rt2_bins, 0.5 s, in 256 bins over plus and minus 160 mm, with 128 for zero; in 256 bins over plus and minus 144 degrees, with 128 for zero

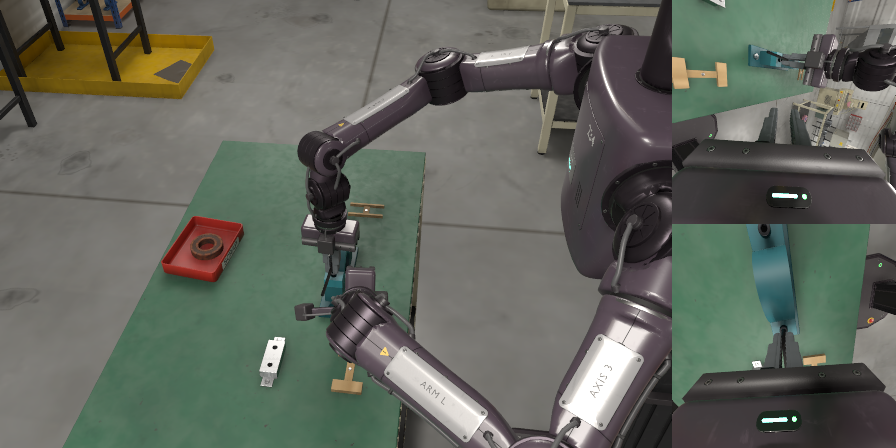R 546 -137 118, 1 0 -100, -100 9 -1, 5. L 461 38 242, 9 -81 -58, 4 -58 81, 18. Base. Camera 354 808 1076, 14 -74 -66, -99 -15 -4

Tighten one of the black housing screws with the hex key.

0 131 126 128 128 128 81 255 128 128 128 128 128 128 214 128 128 128
